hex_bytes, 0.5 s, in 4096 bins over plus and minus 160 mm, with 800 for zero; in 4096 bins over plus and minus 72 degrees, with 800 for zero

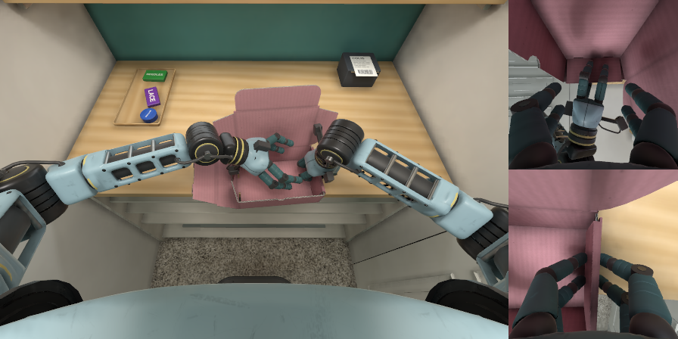R 172 550 316, 4 96 27, 99 -8 14, 10, tips 19 -14 130, 19 12 128, -19 8 130, -19 -19 129. L 85 473 292, 83 54 12, -11 -5 99, 88, tips 19 52 131, 19 -52 132, -19 -51 131, -19 52 131. Base. Head 0 60. Camera 585, 0 86 50, 100 0 0

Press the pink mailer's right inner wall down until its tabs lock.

800804802800800800FFF80080080080080080080080080080080080082A81D9807EF7B57B637B800800800800800800800800800800800800800800800800800
